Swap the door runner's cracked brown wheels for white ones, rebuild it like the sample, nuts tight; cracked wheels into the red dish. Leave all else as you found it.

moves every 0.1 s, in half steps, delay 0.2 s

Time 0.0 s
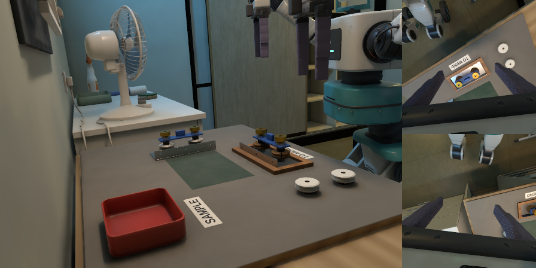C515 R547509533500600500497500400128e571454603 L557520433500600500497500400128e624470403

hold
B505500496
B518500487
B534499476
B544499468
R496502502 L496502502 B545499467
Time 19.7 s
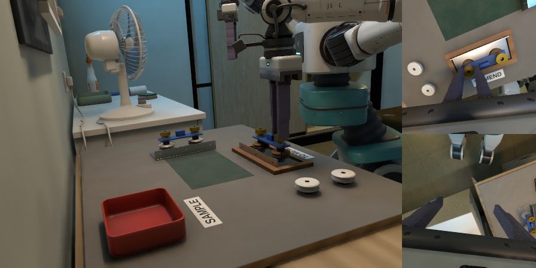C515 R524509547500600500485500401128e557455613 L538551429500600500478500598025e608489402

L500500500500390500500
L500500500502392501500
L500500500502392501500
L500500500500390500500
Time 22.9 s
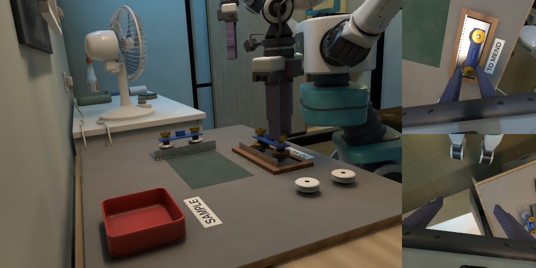C515 R524509547500600500485500401128e557455613 L538551429500600500571500570035e608458416

L500500500500586500500
L500500500500606500500
L500500500500610500500
L500500500500610500500
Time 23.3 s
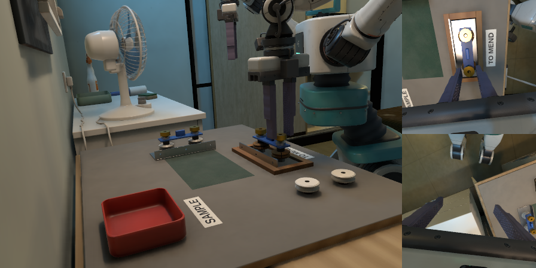C515 R524509547500600500485500401128e557455613 L538551429500600500595500532035e609462414

L500502500500608500500
L500502500498608499500
L501500498498610499500
L500500500500610500500
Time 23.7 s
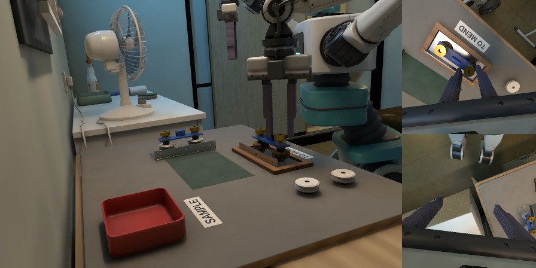C515 R524509547500600500485500401128e557455613 L538551429500600501588501452035e610470409

L500500500500610500500
L500500500500610500500
L500500500500608500500
L500500500500608500500
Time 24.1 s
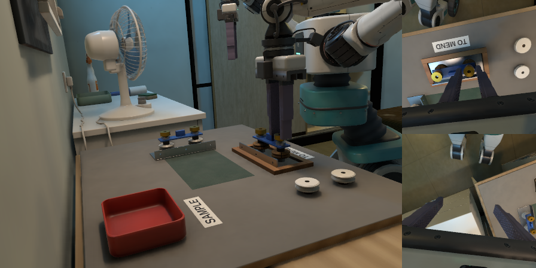C515 R524509547500600500485500401128e557455613 L538551429500600500522500403035e609477406

L500500500500610500500
L500500500499610502500
L500500500499610502500
L500500500498610499500
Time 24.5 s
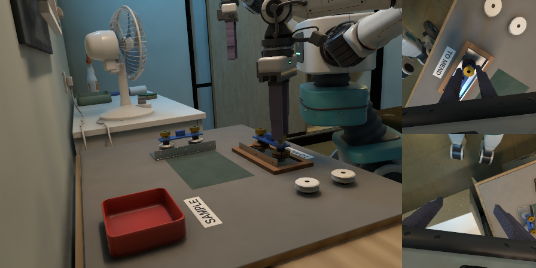C515 R524509547500600500485500401128e557455613 L538551429500600501443501418035e609481404

L500500500498608499500
L500502500500608500500
L500500500500610500500
L500500500500610500500
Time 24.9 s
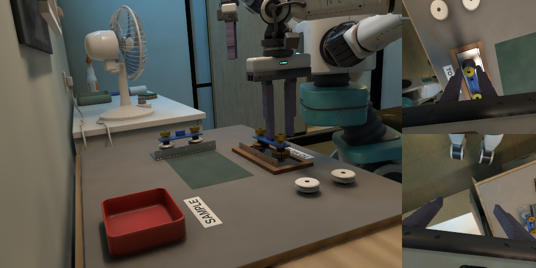C515 R524509547500600500485500401128e557455613 L538551429500600500401500487035e608485403

L500500500500610500500
L500500500500610500500
L500500500500610500500e499518494
L500500500500608500500
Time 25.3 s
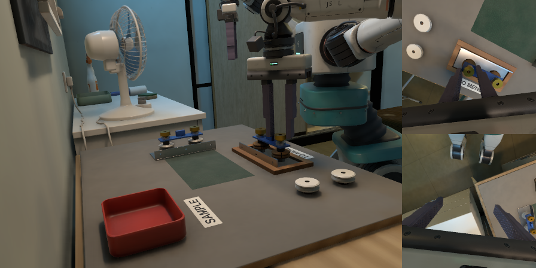C515 R524509547500600500485500401128e557455613 L538551429500600500424500565035e608488402

L500500500500602500500
L500500500500564500500
hold
L500502500500502500500
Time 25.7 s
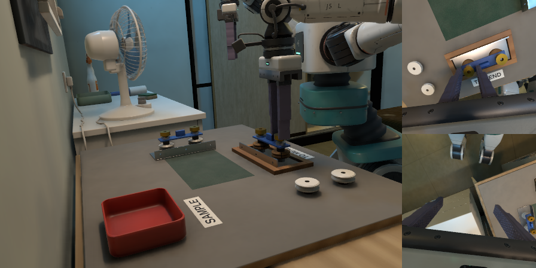C515 R524509547500600500485500401128e557454613 L538551429500600500491500600035e608491401

hold
L501500498500500500465
hold
hold
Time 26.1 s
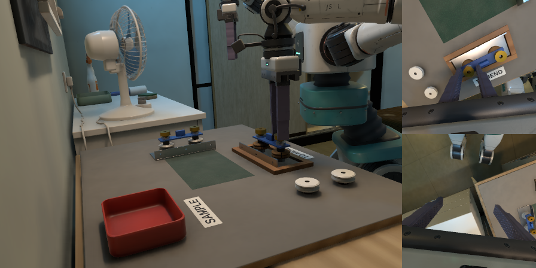C515 R524509547500600500485500401128e557454613 L538551429500600500494500600035e608491401

hold
L500500500500492500500
L500500500500454500500
L500500500500412500500
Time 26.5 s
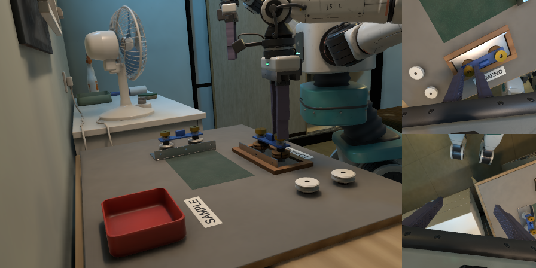C515 R524509547500600500485500401128e557454613 L538551429500600500494500600025e608491402

L500500500500394500500
L500500500500390500500e502494501
L500500500500390500500
L500500500500390500500
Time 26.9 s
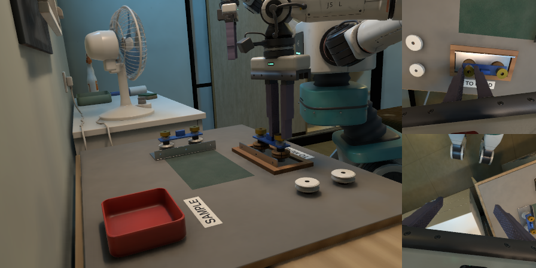C515 R524509547500600500485500401128e557454613 L538551429500600500435500576025e608489402

L500500500500390500500
L500500500500392500500
L500500500500392500500
L500500500500390500500
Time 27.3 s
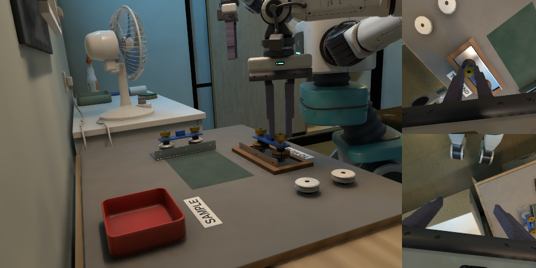C515 R524509547500600500485500401128e557454613 L538551429500600500400500502025e609486403

L500500500500390500500e502490504
L500500500500390500500
L500500500500390500500
L500500500500390500500
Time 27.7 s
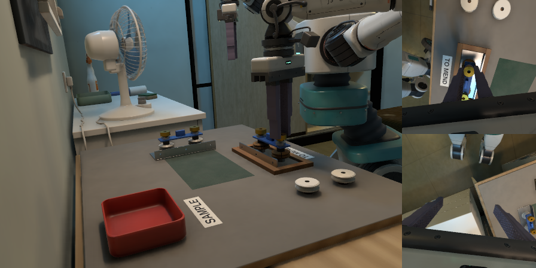C515 R524510547500600500485500401128e557454613 L538551429500600500431500427025e609483404

L500500500500390500500
L500500500500390500500
L500500500500390500500
L500500500500392500500
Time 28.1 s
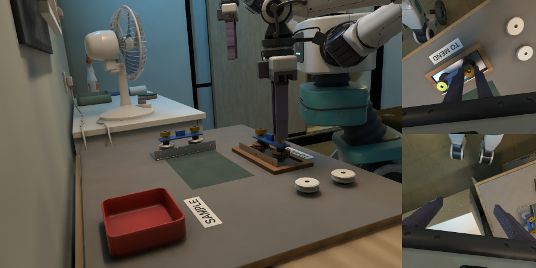C515 R524509547500600500485500401128e557455613 L538551429500600500508500400025e609479405

L500500500500392500500
L500500500500390500500e500478510
L500500500500390500500
L500500500500390500500
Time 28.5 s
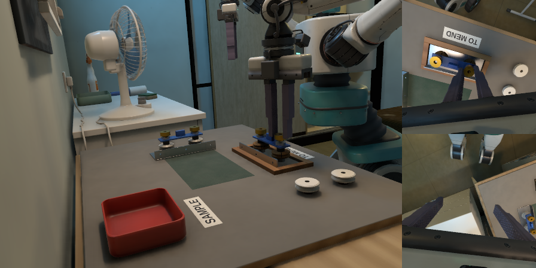C515 R524509547500600500485500401128e557455613 L538551429500600500579500439025e609473408

L500500500500390500500
L500500500500390500500
L500500500500390500500
L500500500500398500500
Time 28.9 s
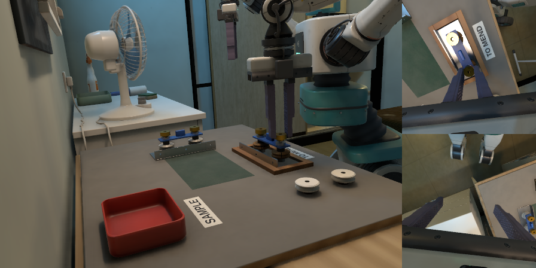C515 R524509547500600500485500401128e557455613 L538551429500600500598500518025e609466411

L500500500500438500500
L500500500500478500500
hold
hold
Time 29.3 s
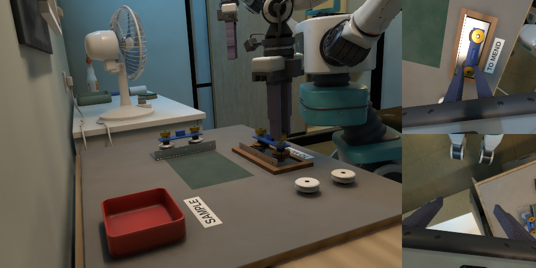C515 R524509547500600500485500401128e557455613 L538551429500600500572500570025e608459415

L500500500500502500510
hold
hold
hold
L500500500500506500500
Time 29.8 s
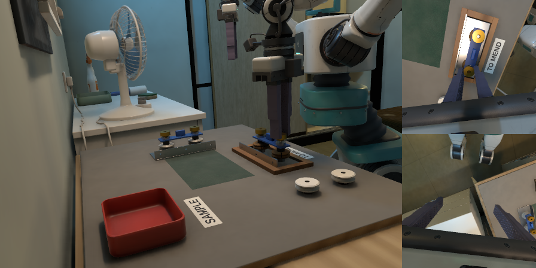C515 R524509547500600500485500401128e557455613 L538551429500600500572500570026e608459415

L500500500500544500500
L500500500500582500500
L498500499500600500500
L500500500500602500500
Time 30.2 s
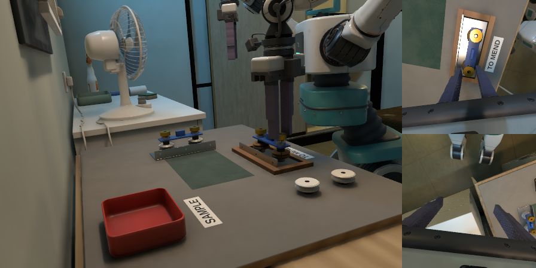C515 R524509547500600500485500401128e557455613 L538551429500600500581500559035e608461414

L500500500500602500500
L500500500500602500500
L500500500500602500500
L500500500498604499500
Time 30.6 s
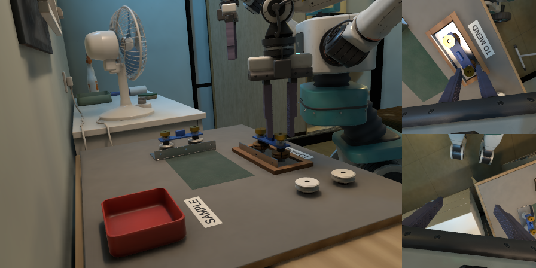C515 R524509547500600500485500401128e557455613 L538551429500600500599500486035e610469410

L500500500498604499500
L500500500500602500500
L500500500500602500500
L500502500500602500500
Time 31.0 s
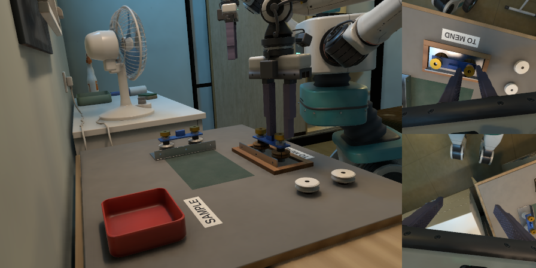C515 R524509547500600500485500401128e557455613 L538551429500600500560500420035e609475407

L500502500500602500500
L500500500500604500500
L502500501500604500500
L500500500500602500500
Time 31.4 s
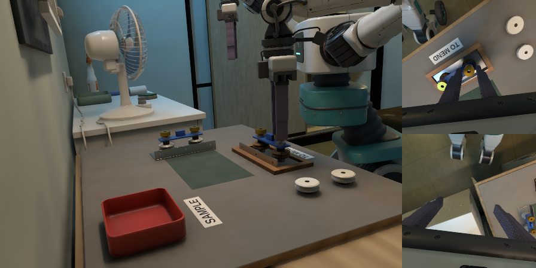C515 R524509547500600500485500401128e557455613 L538551429500600500487500401035e609480405

L500500500499602502500
L500500500499602502500
L500500500498604499500
L500500500498604499500
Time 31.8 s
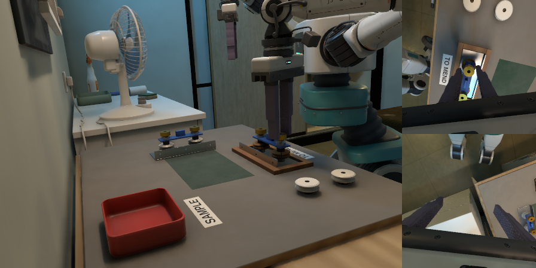C515 R524509547500600500485500401128e557455613 L538551429500600500420500440035e609483404

L500500500500602500500
L501500498500602500500
L500500500500602500500
L500500500500596500500e498514496
